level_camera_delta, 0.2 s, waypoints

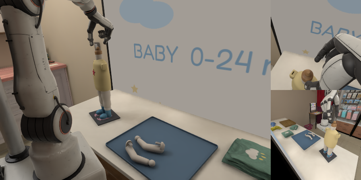R -222 117 1075, -28 92 28, 76 3 65, 41, tips 21 23 176, 22 110 178, 9 61 102, -14 57 90, -31 55 81. Base. Camera 618, -2 37 93, 100 6 0

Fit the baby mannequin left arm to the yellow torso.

R505494490500490501503t500498500i500501500m500501503r500501503l501500503 B500500500
